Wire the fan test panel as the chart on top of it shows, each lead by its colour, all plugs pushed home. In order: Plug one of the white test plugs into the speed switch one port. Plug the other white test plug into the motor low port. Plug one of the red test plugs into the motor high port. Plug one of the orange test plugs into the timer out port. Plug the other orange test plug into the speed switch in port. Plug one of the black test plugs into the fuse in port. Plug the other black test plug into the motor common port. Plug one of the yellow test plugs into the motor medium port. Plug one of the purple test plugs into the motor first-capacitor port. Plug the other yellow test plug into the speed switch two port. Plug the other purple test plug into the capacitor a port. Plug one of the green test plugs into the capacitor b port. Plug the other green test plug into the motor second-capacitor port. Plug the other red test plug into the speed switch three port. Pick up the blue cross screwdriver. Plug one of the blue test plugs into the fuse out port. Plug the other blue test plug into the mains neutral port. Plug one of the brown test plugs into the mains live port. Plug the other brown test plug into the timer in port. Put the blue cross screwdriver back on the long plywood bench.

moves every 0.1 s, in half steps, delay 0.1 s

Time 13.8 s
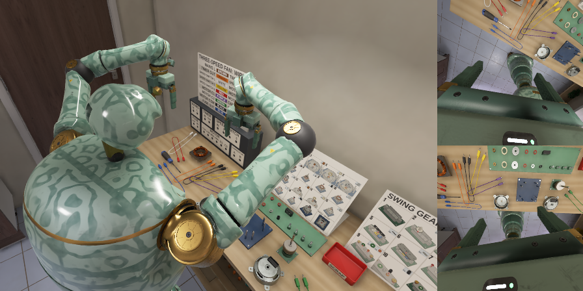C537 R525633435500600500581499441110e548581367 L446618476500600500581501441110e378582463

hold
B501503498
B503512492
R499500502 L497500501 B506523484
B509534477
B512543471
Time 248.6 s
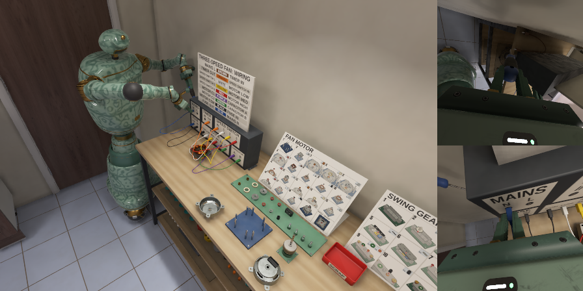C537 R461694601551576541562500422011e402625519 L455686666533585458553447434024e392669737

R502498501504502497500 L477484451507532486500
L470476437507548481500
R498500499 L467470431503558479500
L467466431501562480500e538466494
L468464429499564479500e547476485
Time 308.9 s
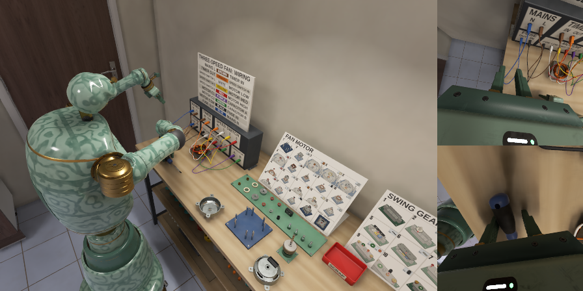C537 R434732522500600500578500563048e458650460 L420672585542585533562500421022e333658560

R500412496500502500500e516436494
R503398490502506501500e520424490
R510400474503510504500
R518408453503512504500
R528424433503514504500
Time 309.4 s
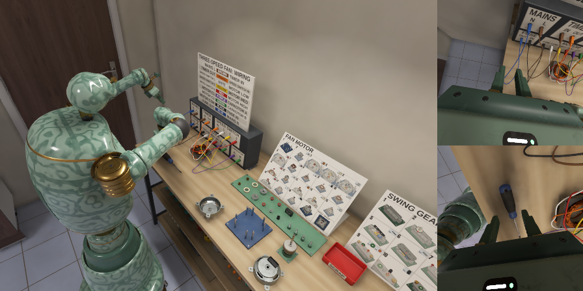C537 R434711521500600502580499560048e465633456 L420672585542585533562500421022e333658560

R534440421503514504500
R535450413503514504500
R537454409503514504500
R538454407503514504500
R536454406503514504500
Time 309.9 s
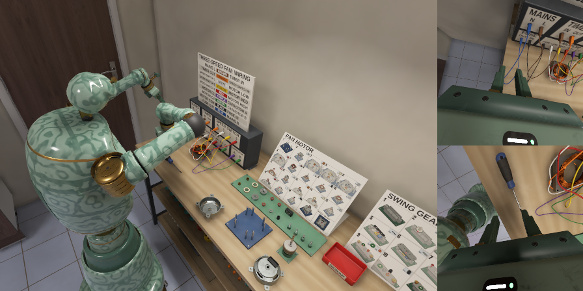C537 R443692499497600507588499548048e482618436 L420672585542584533562500421022e333658560

R536456406503514504500
R537456409503512504500
R537456409504514502500e521468386
R538456407504514502500
R536456406503514504500
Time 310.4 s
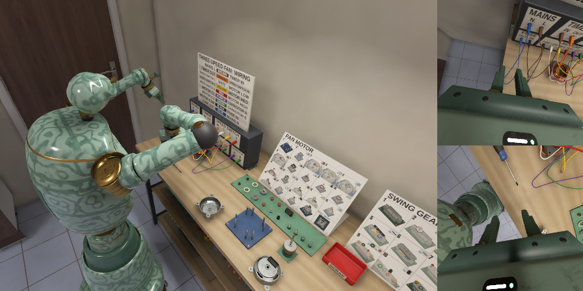C537 R454680474496599513593499536048e492608407 L420672585542585533562500421022e333658560

R538456407503514504497
R538456407504514502500
R536458411502512501500
R529464421502512501500
R523472438502510501500
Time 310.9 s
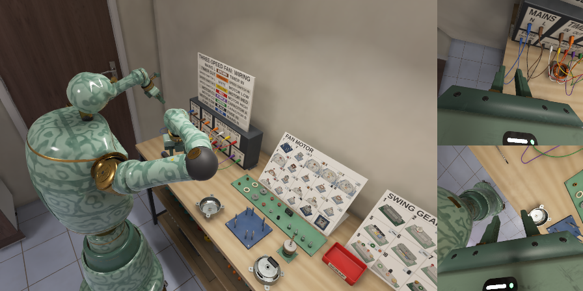C537 R464668449496598519597500524045e491609371 L420672585542584533562500421022e333658560

R515484465
hold
hold
hold
hold
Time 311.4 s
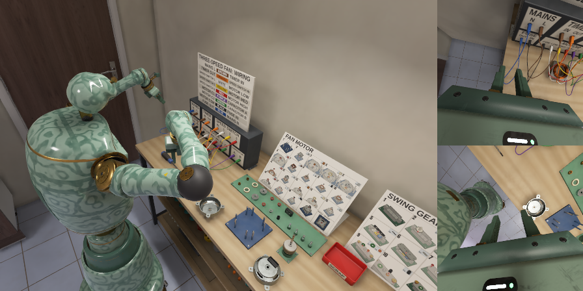C537 R467664441496598520598500520045e489612360 L420672585542585533562500421022e333658560

hold
hold
hold
hold
hold
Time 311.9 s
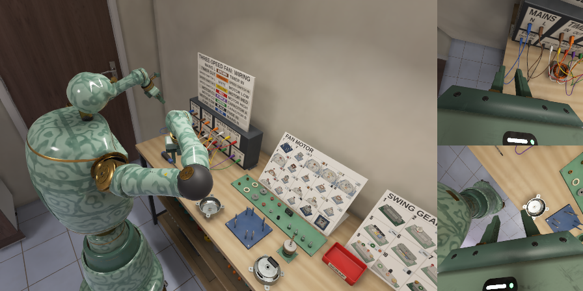C537 R467664441496598519598500520045e489612361 L420672585542585533562500421022e333658560

hold
hold
hold
hold
hold
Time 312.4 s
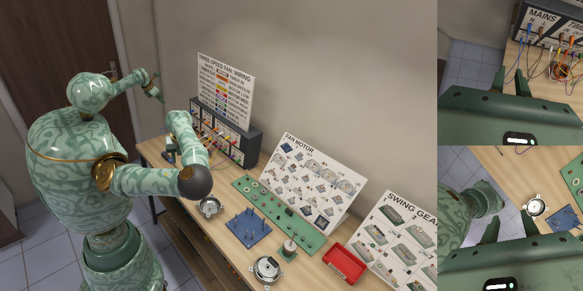C537 R467664441496598519598500520045e489612361 L420672585542585533562500421022e333658560

done
